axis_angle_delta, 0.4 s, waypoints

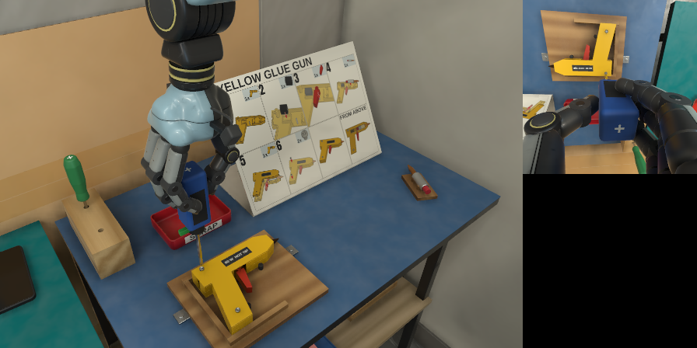R 693 -42 983, 1 9 -100, 9 99 9, 36, tips 0 -26 175, 30 16 176, 0 33 179, -30 18 177. Camera 233 230 1407, 59 -53 -60, -67 -74 -1

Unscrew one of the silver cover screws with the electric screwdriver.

position: -0.1 0.0 -0.7; rotation: 0.98 0.21 -0.05 0.3; gripper: 2.1; thumb: 0.0 1.9 -0.7; index: 0.0 -0.1 0.0; middle: 0.0 -2.4 -0.8; ring: 0.0 -0.3 -0.1
